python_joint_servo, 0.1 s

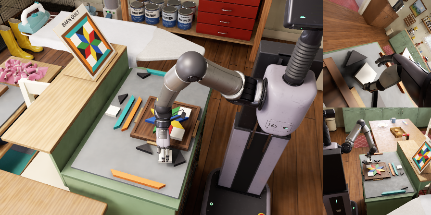R joints 144 31 -67 129 -91 59 13, 227 -399 907, 0 0 -100, 97 24 0, 63, tips 13 1 104, 20 77 105, 5 77 105, -8 34 55. Torso joints 798. Base. Camera 870 -234 1846, -67 -19 -71, -27 96 0
arm.servo_j([2.512, 0.546, -1.176, 2.259, -1.584, 1.030, 0.235])
arm.gripper.move(0.063)
arm.move_thumb(0.013, 0.001, 0.104)
arm.move_index(0.020, 0.077, 0.105)
arm.move_middle(0.005, 0.077, 0.105)
arm.move_ring(-0.008, 0.034, 0.055)
torso.move(0.798)
base.move(0.000, 0.000, 0.000)

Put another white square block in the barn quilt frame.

arm.servo_j([2.489, 0.603, -1.139, 2.238, -1.549, 1.008, 0.188])
arm.gripper.move(0.064)
arm.move_index(0.020, 0.076, 0.105)
